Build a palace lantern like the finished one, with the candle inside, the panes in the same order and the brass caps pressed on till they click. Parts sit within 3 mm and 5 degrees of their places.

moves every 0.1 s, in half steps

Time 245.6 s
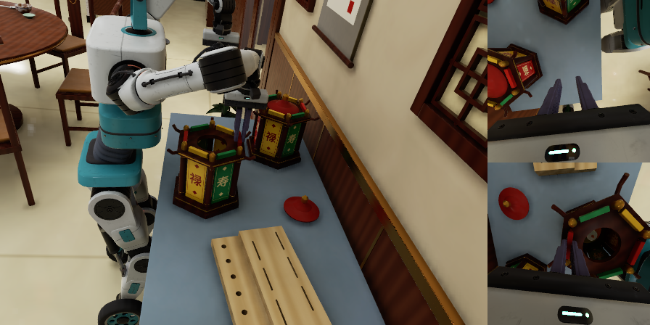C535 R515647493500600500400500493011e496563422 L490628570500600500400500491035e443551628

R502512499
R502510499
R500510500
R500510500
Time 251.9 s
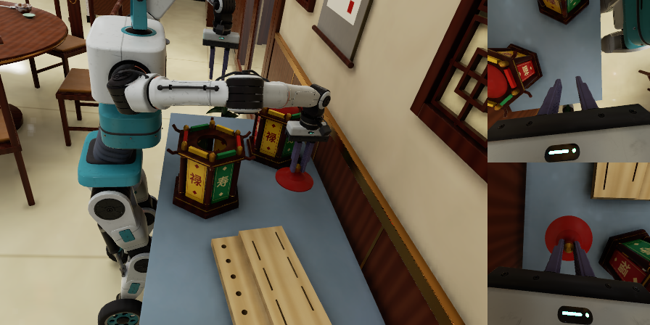C535 R565661483501600500401501483023e509578434 L490628570500600500400500491035e443551628

R440390508501502502500
R441390507501504502500
R435402509
R425422510499502503500
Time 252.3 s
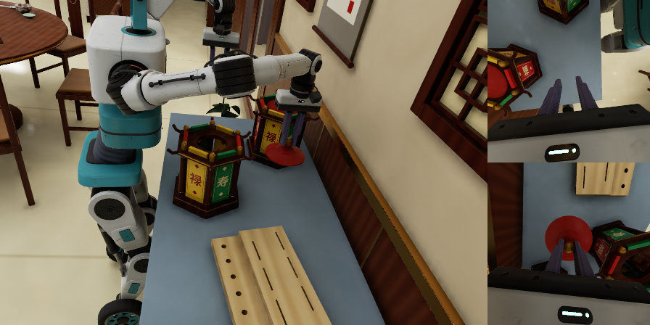C535 R551638485501600500401501485023e501567428 L490628570500600500400500491035e443551628

R411444511501504502500e462464471
R396460513501506502500e460468468
R384476513501506502500e463476469
R378490515499506503500e466480471
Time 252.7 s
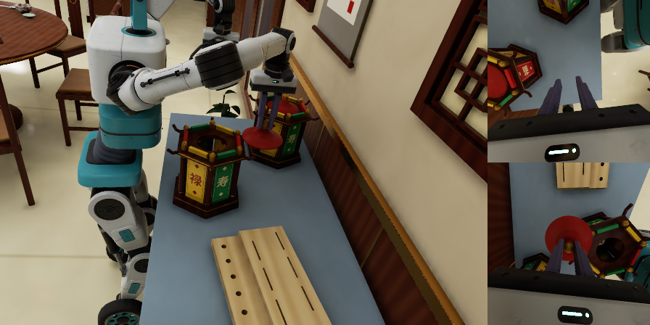C535 R533629486501600500401501488023e493560421 L490628570500600500400500491035e443551628

R375498517499504503500e469482476
R375500517501504502500e473484481
R387512514501504502500e479486489
R408530511e489490497
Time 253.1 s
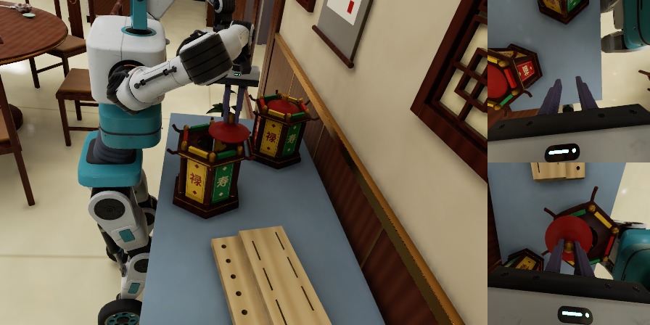C535 R503630489501600500400501492023e487556416 L490628570500600500400500491035e443551628

R435540509499502503500
R462542506
R481530504
hold
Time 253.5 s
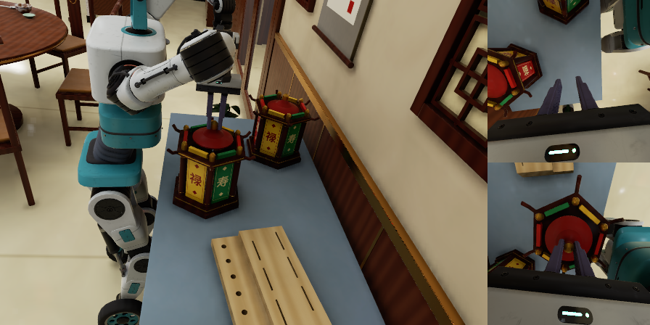C535 R493638491500600499400500493023e488556417 L490628570500600500400500491035e443551628

hold
hold
R500500500
R502504499
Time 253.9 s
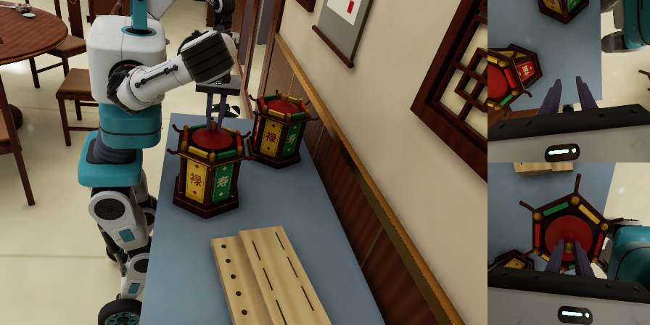C535 R493638491500600499400500493023e488556417 L490628570500600500400500491035e443551628

R502506499
R501508502
R501510502
R500510500
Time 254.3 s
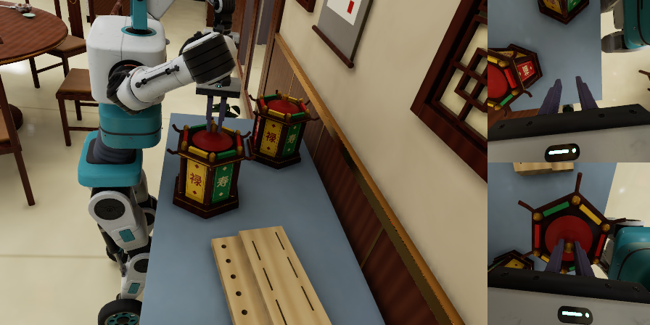C535 R494640491500600499400500493023e489557418 L490628570500600500400500491035e443551628

R498510501
R498510501
R500508500
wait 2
R500500500
hold
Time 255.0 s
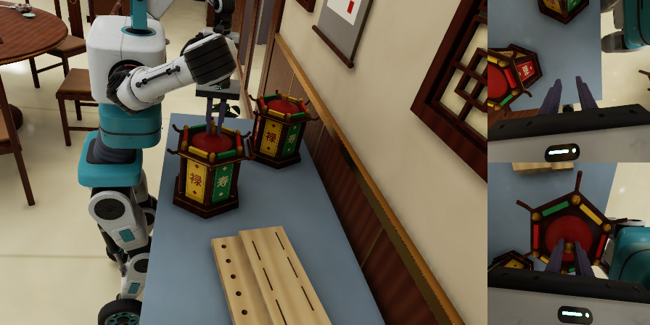C535 R493642491500600500400500493023e489557418 L490628570500600500400500491035e443551628

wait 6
R500500500500500500537
hold
hold
hold
hold
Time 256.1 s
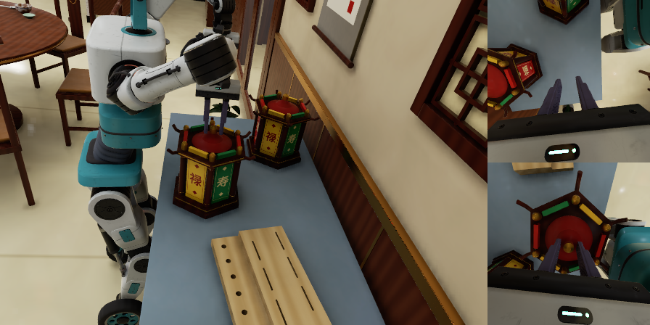C535 R493642491500600500400500493049e489557418 L490628570500600500400500491035e443551628

hold
hold
R500474500
R500440500
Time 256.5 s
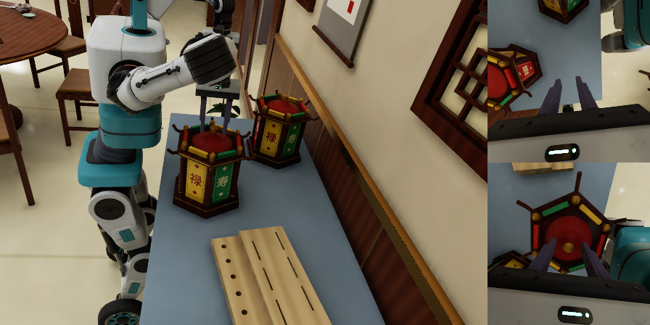C535 R493640491500600499400500493060e489557418 L490628570500600500400500491035e443551628

R484426505
R462428511
R439432518e470458516
R418436526e463448524
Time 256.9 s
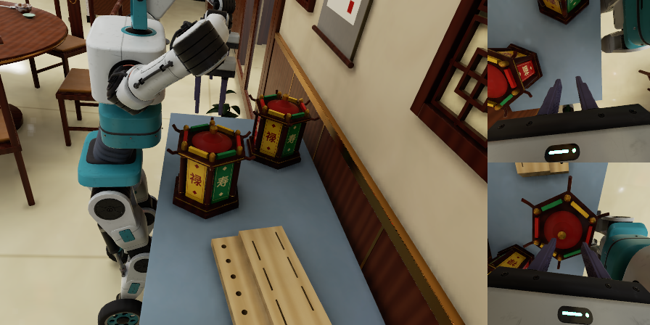C535 R486624493501600500400501493060e483551418 L490628570500600500400500491035e443551628

R419446525
R437460519
R464478510
hold
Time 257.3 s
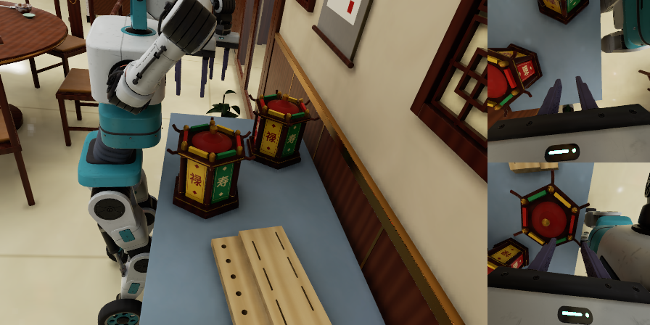C535 R472615497501600499400501493060e477543422 L490628570500600500400500491035e443551628

hold
R500500500
hold
hold
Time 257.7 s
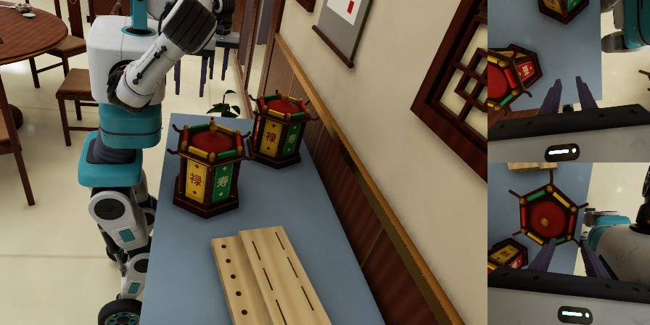C535 R472614497500600499400500493060e477543422 L490628570500600500400500491035e443551628

hold
hold
hold
hold
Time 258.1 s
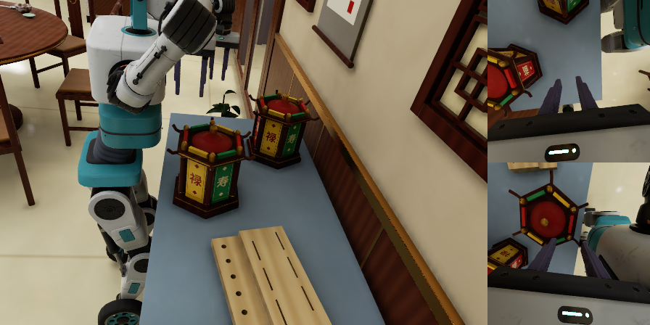C535 R472614497500600500400500493060e478543422 L490628570500600500400500491035e443551628

hold
hold
hold
hold
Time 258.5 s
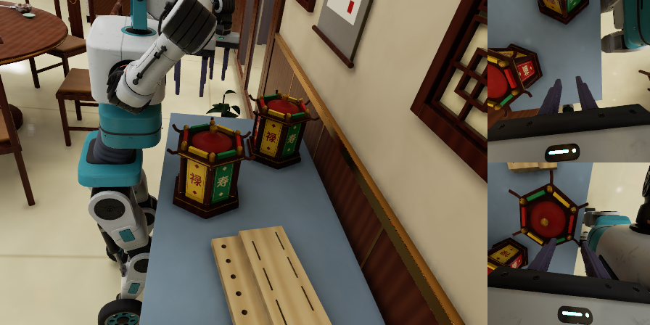C535 R472614497500600500400500493060e478543422 L490628570500600500400500491035e443551628

done
